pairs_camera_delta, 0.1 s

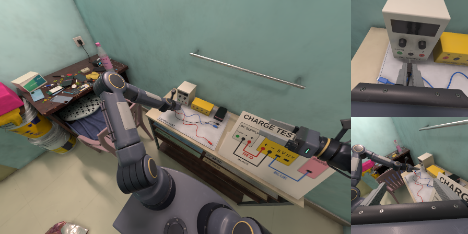R 341 37 428, -65 -40 65, 76 -27 59, 110. L 25 -102 901, 41 -14 90, 85 42 -32, 10. Base. Camera 1436, 0 -61 -79

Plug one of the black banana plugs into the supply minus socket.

R: position x=+0 y=+0 z=+0 rotation rx=+0.1 ry=+0.0 rz=+0.0 | L: position x=+7 y=-3 z=+10 rotation rx=-0.1 ry=+0.7 rz=+0.7 grip=-10 | base forward=+0 left=+0 turn_left=+0.0
